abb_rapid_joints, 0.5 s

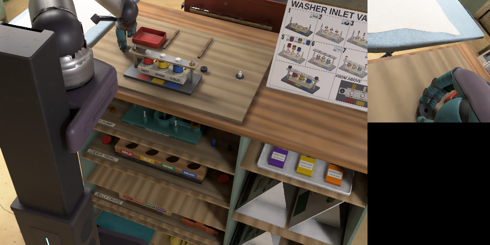R joints -35 77 -42 92 -52 -44 67, 607 94 910, 0 0 -100, 89 45 0, 16, tips 15 28 124, 24 59 125, 6 59 125, -11 43 56, -22 41 51. Torso joints 881. Base. Camera -699 -502 1856, 71 19 -68, 29 -96 3
MoveAbsJ [-34.8,77.2,-42.0,92.1,-51.7,-44.1,67.3], vmax, fine, tool0;
g_MoveTo 16.2;
Set_thumb [15.3,28.0,123.8];
Set_index [24.1,59.3,124.9];
Set_middle [6.4,59.1,125.3];
Set_ring [-10.5,43.2,55.6];
Set_little [-22.0,41.5,50.7];
Set_torso [881.5];
Set_base [0.0,0.0,0.0];

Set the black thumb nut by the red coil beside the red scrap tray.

g_MoveTo 26.1;
Set_thumb [14.7,22.9,123.9];
Set_index [24.0,64.0,124.9];
Set_middle [6.3,64.2,125.6];
Set_ring [-10.7,43.5,55.4];
Set_little [-21.5,41.5,50.7];
Set_base [-0.1,0.0,0.0];
